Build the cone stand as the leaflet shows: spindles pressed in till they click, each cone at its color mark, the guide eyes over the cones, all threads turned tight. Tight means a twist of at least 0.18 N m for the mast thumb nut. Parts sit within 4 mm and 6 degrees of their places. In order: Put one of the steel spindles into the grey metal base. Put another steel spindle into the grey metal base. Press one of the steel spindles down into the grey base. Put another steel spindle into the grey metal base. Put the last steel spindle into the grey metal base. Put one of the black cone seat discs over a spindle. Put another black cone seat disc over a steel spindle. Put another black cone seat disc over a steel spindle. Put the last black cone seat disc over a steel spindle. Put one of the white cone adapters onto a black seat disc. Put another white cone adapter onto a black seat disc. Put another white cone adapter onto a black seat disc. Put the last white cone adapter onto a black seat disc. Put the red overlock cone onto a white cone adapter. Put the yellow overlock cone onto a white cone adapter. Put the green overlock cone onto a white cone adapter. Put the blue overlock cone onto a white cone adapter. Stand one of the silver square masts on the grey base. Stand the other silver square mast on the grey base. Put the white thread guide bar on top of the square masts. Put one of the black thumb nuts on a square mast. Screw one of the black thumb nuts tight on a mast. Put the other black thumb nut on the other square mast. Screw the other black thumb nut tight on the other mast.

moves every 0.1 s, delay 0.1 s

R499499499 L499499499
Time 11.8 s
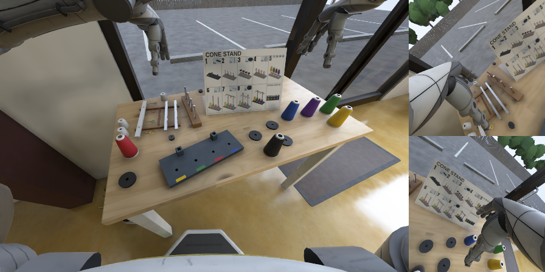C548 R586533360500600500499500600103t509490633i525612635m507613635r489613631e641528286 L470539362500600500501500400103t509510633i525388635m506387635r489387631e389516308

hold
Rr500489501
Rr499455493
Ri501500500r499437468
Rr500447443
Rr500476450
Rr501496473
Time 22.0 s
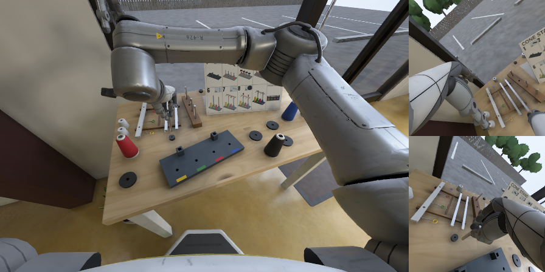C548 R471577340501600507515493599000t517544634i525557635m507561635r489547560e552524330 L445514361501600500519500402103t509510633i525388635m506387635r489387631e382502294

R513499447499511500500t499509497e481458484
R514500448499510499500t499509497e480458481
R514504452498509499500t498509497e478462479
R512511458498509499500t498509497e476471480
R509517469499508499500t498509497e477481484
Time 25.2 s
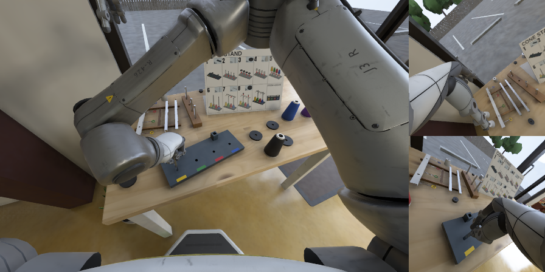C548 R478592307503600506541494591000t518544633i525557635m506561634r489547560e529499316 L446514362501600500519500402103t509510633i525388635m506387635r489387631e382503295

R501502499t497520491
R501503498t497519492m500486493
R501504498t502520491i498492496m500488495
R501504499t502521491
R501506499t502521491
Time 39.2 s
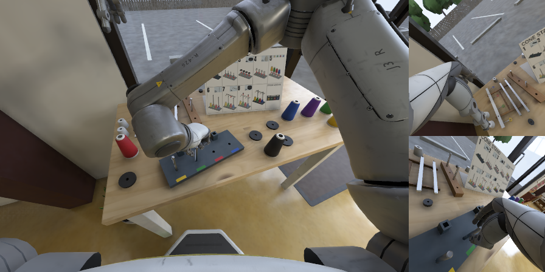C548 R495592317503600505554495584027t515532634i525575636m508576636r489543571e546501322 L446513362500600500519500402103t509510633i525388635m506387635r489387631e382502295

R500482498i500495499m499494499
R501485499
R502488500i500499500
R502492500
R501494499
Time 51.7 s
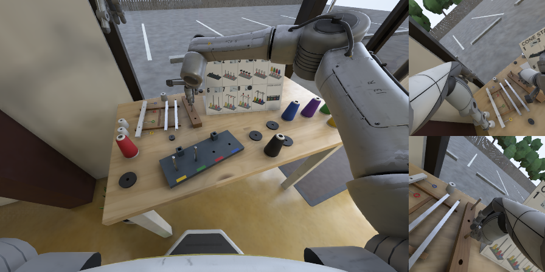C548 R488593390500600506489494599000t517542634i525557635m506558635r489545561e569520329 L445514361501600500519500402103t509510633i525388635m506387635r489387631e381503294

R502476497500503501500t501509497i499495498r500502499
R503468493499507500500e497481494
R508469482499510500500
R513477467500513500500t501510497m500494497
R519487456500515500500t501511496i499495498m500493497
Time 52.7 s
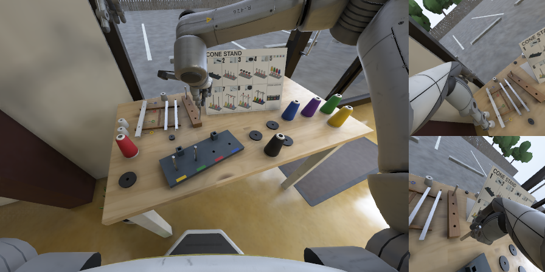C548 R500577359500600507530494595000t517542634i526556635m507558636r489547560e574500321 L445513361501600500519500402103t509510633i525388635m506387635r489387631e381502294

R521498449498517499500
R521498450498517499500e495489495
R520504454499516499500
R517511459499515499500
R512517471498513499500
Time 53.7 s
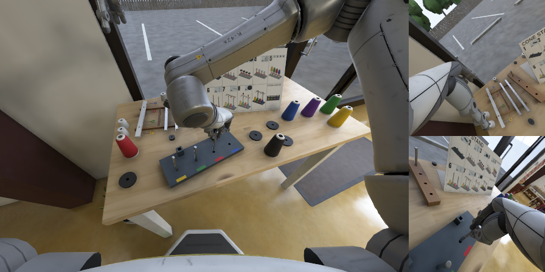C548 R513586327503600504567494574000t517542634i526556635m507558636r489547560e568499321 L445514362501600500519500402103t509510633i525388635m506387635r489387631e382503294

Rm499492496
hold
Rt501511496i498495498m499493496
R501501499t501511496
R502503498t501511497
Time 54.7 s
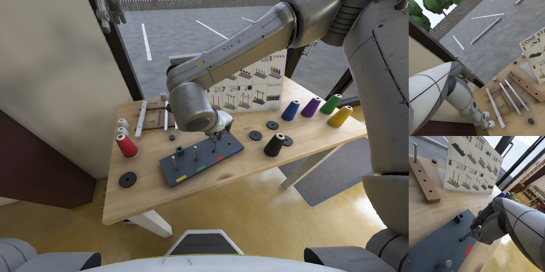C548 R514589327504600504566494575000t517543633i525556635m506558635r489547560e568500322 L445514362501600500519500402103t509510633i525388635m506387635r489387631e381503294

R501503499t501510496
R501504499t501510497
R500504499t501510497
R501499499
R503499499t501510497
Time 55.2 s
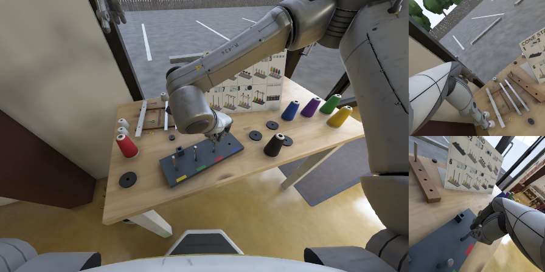C548 R514591327504600504566494574000t517544633i525556635m506558635r489547560e567502323 L445514362501600500519500402103t509510633i525388635m506387635r489387631e381503295

Rt501510497
Rt501510497
Rt501510497
Rt501510497
Rt500506498i499497499m500495498
R501498499t500506498
R501495499t500506498
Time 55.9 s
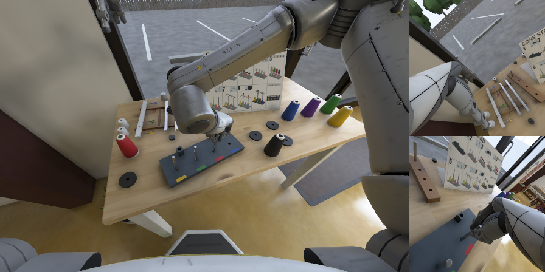C548 R514590327504600504566495574000t517544634i526556635m506559636r489547560e567501323 L445514361501600500519500402103t509510633i525388635m506387635r489387631e382503294

R501494499t500506498
R501494499
R500495499
R500496499
R501498499
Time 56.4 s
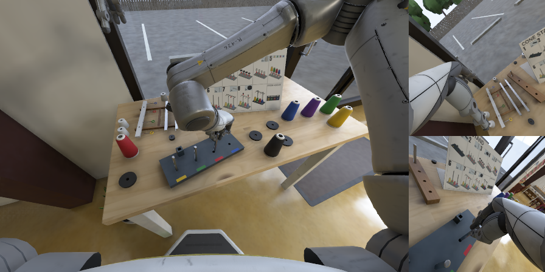C548 R514588327503600504567495574000t517543634i526556635m506559636r489547560e568500322 L445514361501600500519500402103t509510633i525388635m506387635r489387631e381503294

hold
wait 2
R500500499
R499501498
R499502498
R500502498
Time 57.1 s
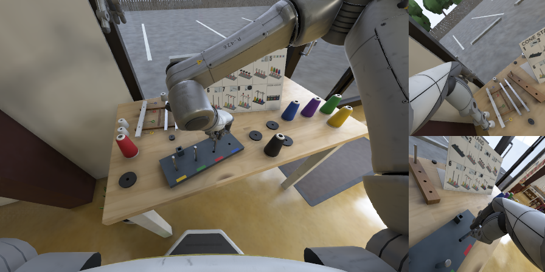C548 R514588327504600504566495575000t517543634i526556635m506559636r489547560e568500322 L445514362501600500519500402103t509510633i525388635m506387635r489387631e381503294

R501502498
R501503499
R501503499
R501504499
R500504499
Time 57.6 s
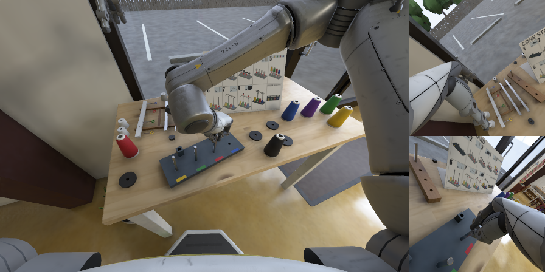C548 R513590327504600504566494574000t517543634i526556635m506559636r489547560e567501323 L445514362501600500519500402103t509510633i525388635m506387635r489387631e381503294

R500503499
R499502499
R499502499
R499501499
hold
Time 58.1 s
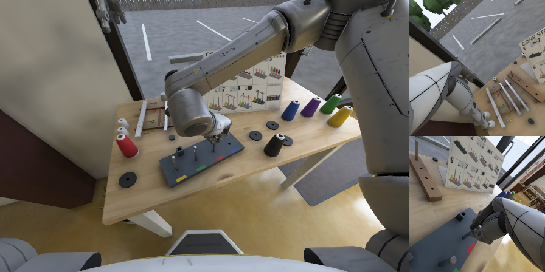C548 R513592327504600504567494574000t517543634i526556635m506559636r489547560e565503324 L445514361501600500519500402103t509510633i525388635m506387635r489387631e381503294

hold
hold
R501500499t501511496i498494498m500492496
R500501499t501514494i498492497m500491495
R500502499t501515494
R500503499t501515494m500490495
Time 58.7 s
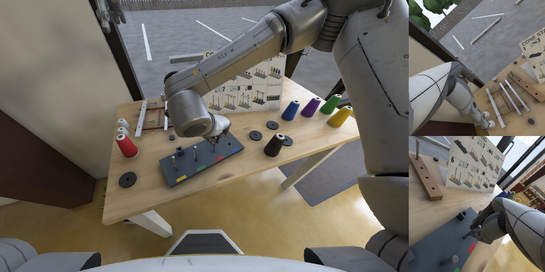C548 R512593327504600504566494575000t518544633i526556635m506559636r489547560e565503324 L445514361501600500519500402103t509510633i525388635m506387635r489387631e381503294

R500504499t501515495i498492497
R500505499t501516493i497491496
R501507499t502519492i497490496m499488494
R501509499t502521491i497490496m499487494
R500510499t502522490i497489495
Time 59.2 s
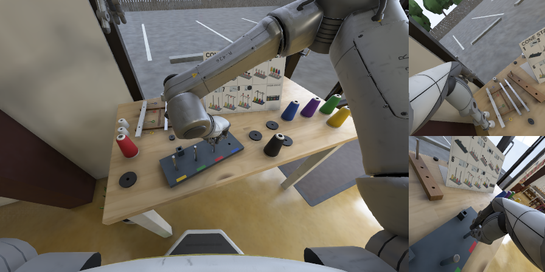C548 R512594327504600505567494574000t518544633i526555635m507558635r489547560e564504325 L445514362501600500519500402103t509510633i525388635m506387635r489387631e381503295

R500510500t502522491
R501511501t502521491
R501510501t502520492
Rt502520491i497493497
Rt502520491
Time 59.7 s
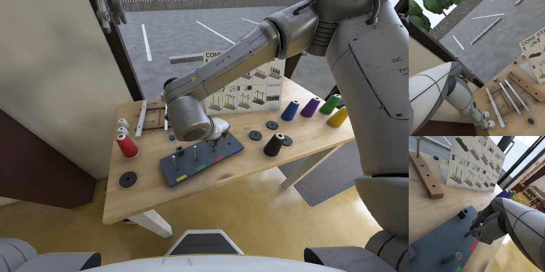C548 R512596327504600505566494574000t518546633i526552634m507554633r489547560e563505326 L445514362501600500519500402103t509510633i525388635m506387635r489387631e382503295

R501507501t502520491
Rt502520491
Rt502520492
Rt502520492 Lr500502500
Rt502520491 Lr499521500
Rt502520491 Li501500500r499555485
Rt502520491 Lr500563458
Rt502520491 Lr501543444
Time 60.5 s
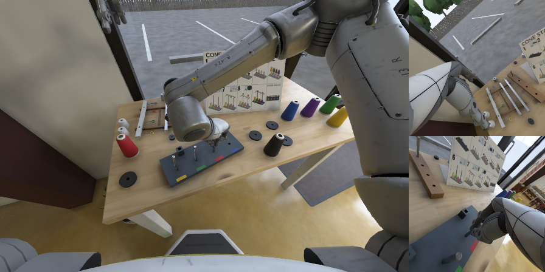C548 R512596327504600504566494574000t518546633i525552634m507554633r489547560e563506326 L445514362501600500519500402103t509510633i525388635m506387635r488401632e382503295

Rt504519491 Lr502515458
Rt504518491i498494497
Lr500500494
Rt504517491i499495497 Lr500500498
R501505501t502509494i500501499m499497498r500499502
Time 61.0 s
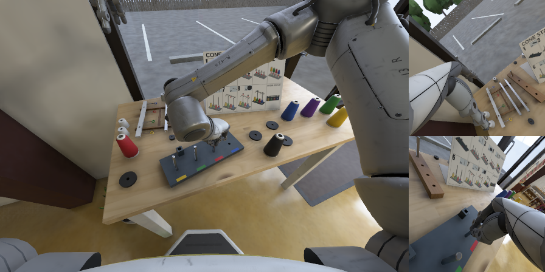C548 R512596327504600504566494574000t518546632i525552633m507554633r489547560e563506326 L445514362501600500519500402103t509510633i526388635m506387635r489457572e382503295

R501502501t499496499i502511502m500506501r500497507
R501500501t498486502i502516504m500512503r500498506
R501497501t497484502i503519504m501514503r500497508
R501488500t498489502i500513502m501515504r500499506
R502478499t499497501i499504500
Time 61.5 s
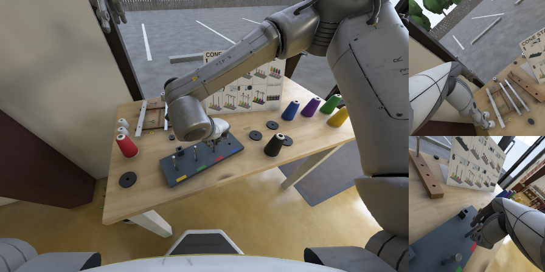C548 R512596327504600504566494574014t516534633i528567636m506563635r489544567e564505325 L445514362501600500519500402103t509510633i526388635m506387635r489457571e382503295

R507466500500497500500t500501501i499498499m500501500
R516458502499493500500t500502500m500497499
R532467505499491501500t500502500
R546481509499491501500t500502500i499499500m500498500
R552488511499491501500i499499500e568496474
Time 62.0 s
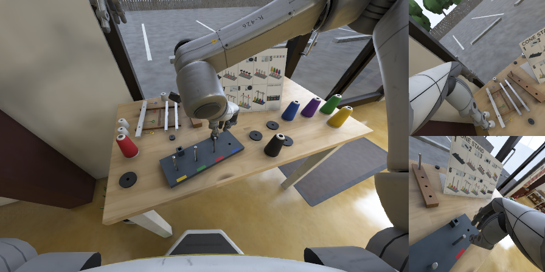C548 R519579328503600504560495580020t516532634i527569636m507567635r489543572e580495318 L445514361501600500519500402103t509510633i526388635m506387635r489457571e382503295

R552490511499491500500i499499500
R552490510499490500500i500499500
R552491510500490500500t500501501i500499500
R552491510500491500500i500499500
R552491510499491500500
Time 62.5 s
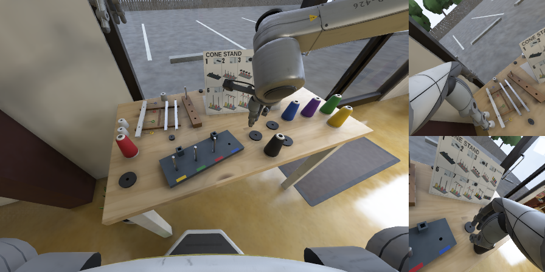C548 R547574334501600502544498590017t516533634i526568636m507567635r489543572e617496299 L445514362501600500519500402103t509510633i526388635m506387635r489457571e381503294

R552491511499491500500t500501500e549514447
R552490511500491500500e541514446
R551489511500491500500
R550490510499491500500
R543492509499492500500
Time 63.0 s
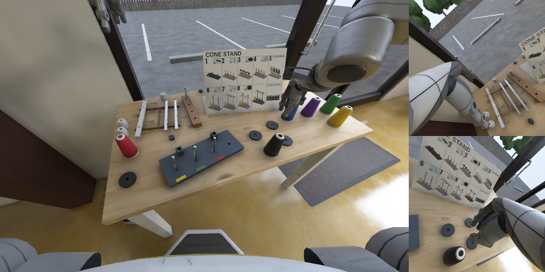C548 R575569341500600501528499596016t516534635i526567636m507567635r489543572e642504270 L445513362501600500519500402103t509510633i526388635m506387635r489457571e381503295

R533494507500493500500
R522495504501495500500
R514496502
R507498501500499500500
hold
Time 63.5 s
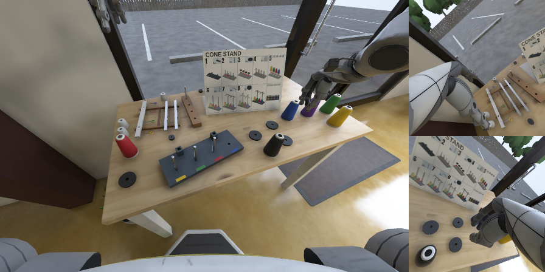C548 R591566344500600500517500599016t516534635i526567636m507567635r489543572e648510256 L445513362500600500519500402103t509510633i526388635m506387635r489457571e381503295

hold
hold
hold
hold
R497498498
hold
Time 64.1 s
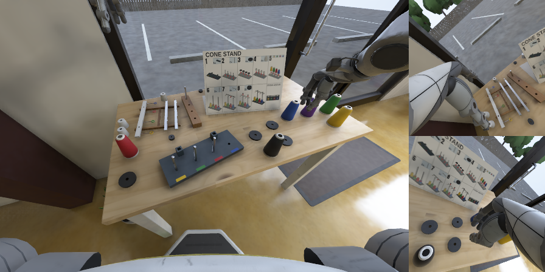C548 R593566344500600500517500599016t516534635i526567636m507567635r489543572e649510256 L445513362500600500519500402103t509510633i526388635m506387635r489457571e381503295

R498499499
hold
hold
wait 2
L500499500501502501500
L500499501502505503500
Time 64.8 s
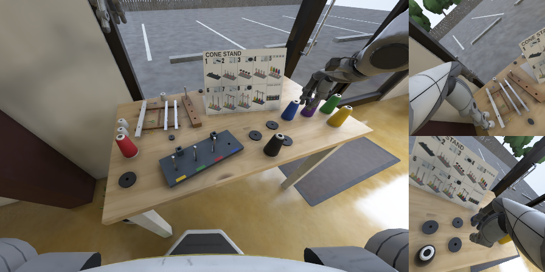C548 R592566344500600500516500599016t516534635i526567636m507567635r489543572e648510256 L445513362500600500519500402103t509510633i526388635m506387635r489457571e381503295

L500500502503507504500
L501500502503509505500e499499498
L502499504504512507500
L502498505506515510500e498498497
L502499506507517512500e498498497
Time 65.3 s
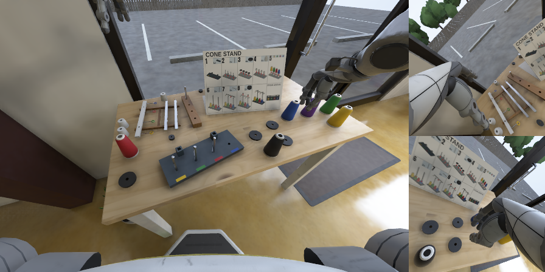C548 R592566344500600500516500599016t516534635i526567636m507567635r489543572e648510256 L446513363493600504507505400103t509510633i526388635m506387635r489457571e381502294

L502498506508519514500e497499497
L503497507509522516500e497500496
L504497508510524518500e497500496
L505496509511525521500e497500496
L507495509513527524500e496499495
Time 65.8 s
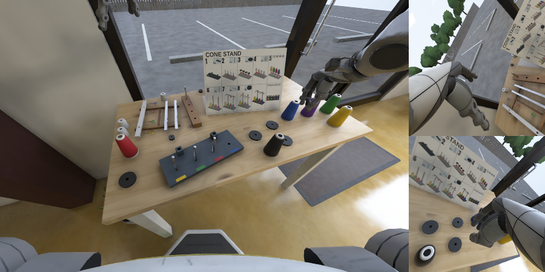C548 R592566344500600500516500599016t516534635i526567636m507567635r489543572e648510256 L447512369470591528463516409103t509510633i526388635m506387635r489457571e379501292

L508494508514528526500e495500494
L509491509516529528500e495500494
L510487510519530531500e495499493
L513480512523530534500e495498492
L514472513528530536500e495496490
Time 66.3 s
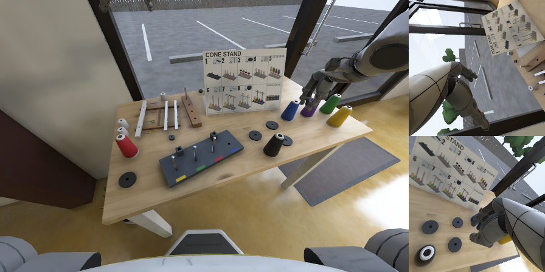C548 R592566344500600500516500599016t516534635i526567636m507567635r489543572e648510256 L452506377457556571416504446103t509510633i526388635m506387635r489457571e377500288

L515464512532531538500e494496488
L516460507536531541500e493496487
L519462500539530545500e493496486
L522470491541529547500e494496486
L524480482542529548500e493498486
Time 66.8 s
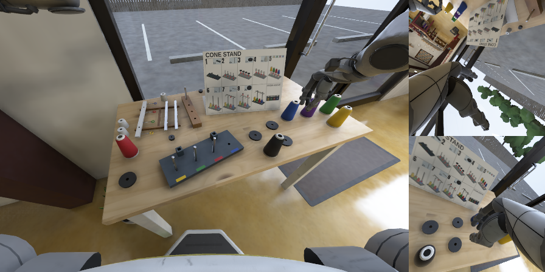C548 R592566344500600500516500599016t516534635i526567636m507567635r489543572e648510256 L463485383495478597413453485103t509510633i526388635m506387635r489457571e374497282

L524491477540529546500
L521498478535528540500
L519500481529528533500
L521502481524528529500e507498510
L530511472522530531500e512498518
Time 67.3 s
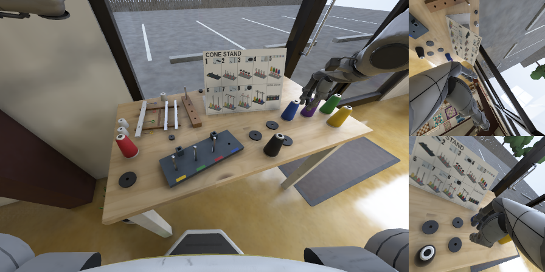C548 R592566344500600500516500599016t516534635i526567636m507567635r489543572e649510256 L479479371570449549458414471103t509510633i526388635m506387635r489457571e373495276

L538526459524531536500e515496520
L538539453526531539500e517495520
L528547457525528540500e518495520
L515551467524525539500e518495519
L503550478522522538500e518495518
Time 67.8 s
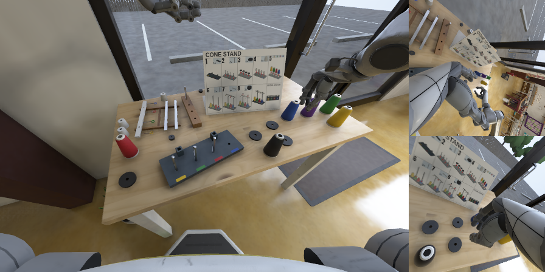C548 R592566344500600500516500599016t516534635i526567636m507567635r489543572e648510256 L496494350599494491490415448103t509510633i526388635m506387635r489457571e380492285

L493546489520519538500e518496517
L485540499519515537500e518496516
L480533507518512534500e517496514
L478525512517509532500e516497513
L476517516516506530500e516498513
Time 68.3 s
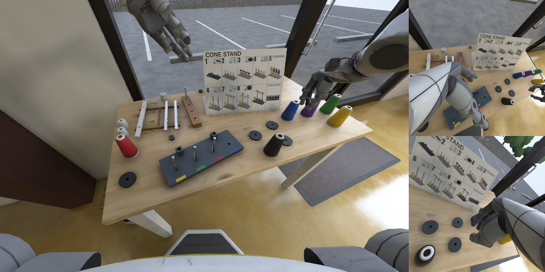C548 R592566344500600500516500599016t516534635i526567636m507567635r489543572e648510256 L493523342571565471516445418103t509510633i526388635m506387635r489457571e387490292

L476510518515504527500e514498512
L477504519513502524500e514497510
L479500518512500521500e513498509
L481496516511499519500e512499509
L483494514509498516500e510499508
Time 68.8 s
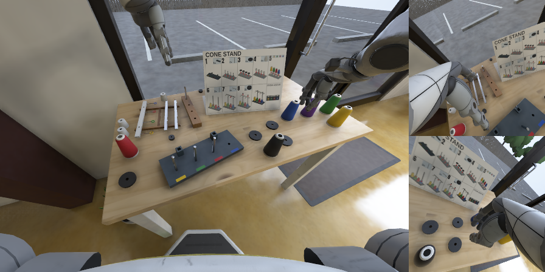C548 R592566344500600500516500599016t516534635i526567636m507567635r489543572e648510256 L477531354524597490527484405103t509510633i526388635m506387635r489457571e394489297

L487493512508498513500e509499507
L489493509507498510500e508500505
L492494506505499508500e506500504
L494495504503499505500e505500504
L496497502502499503500
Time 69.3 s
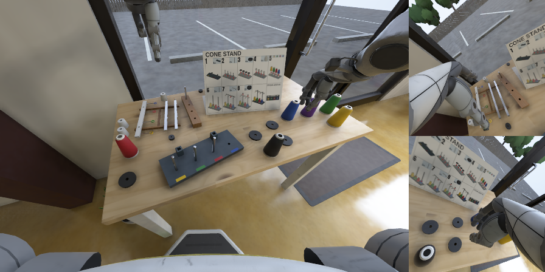C548 R592566344500600500516500599016t516534635i526567636m507567635r489543572e648510256 L469529361501600503531503405103t509510633i526388635m506387635r489457571e397489299

hold
L499499499
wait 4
L498499498
L497500498
hold
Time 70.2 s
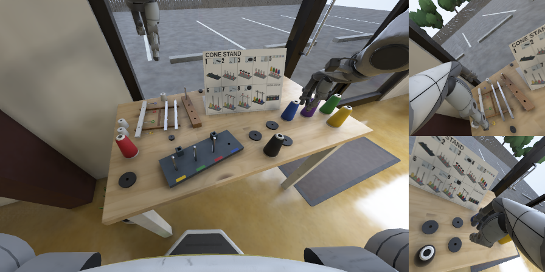C548 R592566344500600500516500599016t516534635i526567636m507567635r489543572e648510256 L468528362498600505532505405103t509510633i526388635m506387635r489457571e398489299

L498499499
hold
hold
L501507509500502500500t501496501i500503501m500502500
L502516520500504500500t501493501i500506501m500506500
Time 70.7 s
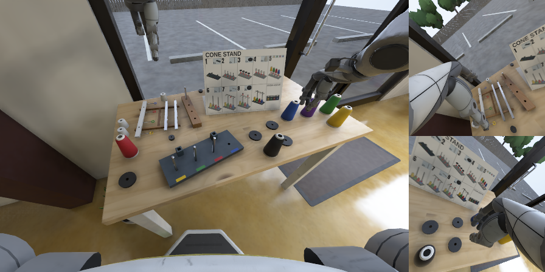C548 R592566344500600500516500599016t516534635i526567636m507567635r489543572e648510256 L468528362498600505531505405103t509510633i526388635m506387635r489457571e397489299

L504524530500506500500t502490500i500509500m500509500
L505529536501507499500t502490500i500510500m500510500
L506531538501507499500t502490500i500509499m500510500
L506530538501507499500t502490500i500510500m500511500
L506530538501508500500t502490500i500510500m500511500
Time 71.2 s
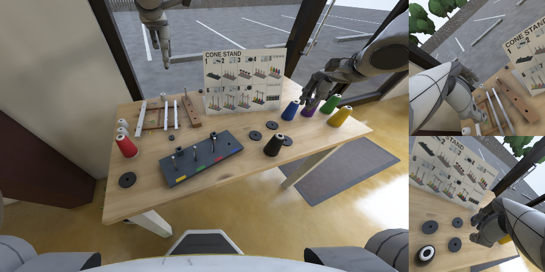C548 R592566344500600500516500599016t516534635i526567636m507567635r489543572e648510256 L471543380499600504520504402077t511495634i526402635m506401635r489457571e401497308

L506531538502508499500t502489500i500510500m500511500
L506531538502508499500t502490500i500511500m500511500
L505530538501507499500t502490500i500511500m500511500
L506530539501507499500t501491500i500511500m500511500
L506531538502508499500t501491500i500511500m500511500
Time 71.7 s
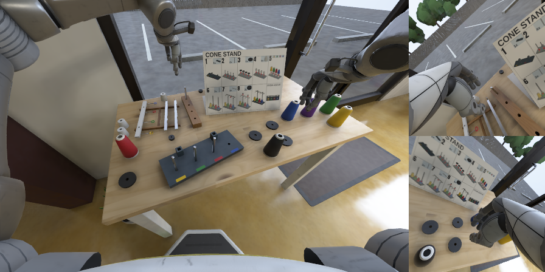C548 R592566344500600500516500599016t516534635i526567636m507567635r489543572e648510256 L475558400499600504507504400046t513480634i526418636m506417635r489457571e408510318

L505532537502508499500t501493500i500506500m500505500
L505533533502507499500t500498500i500504500m500504500
L503532522502506500500t500498500
L501529511502505500500t500497499i499503499m500503499r500500499
L499521504t500500501i499500500m500501500r500499500
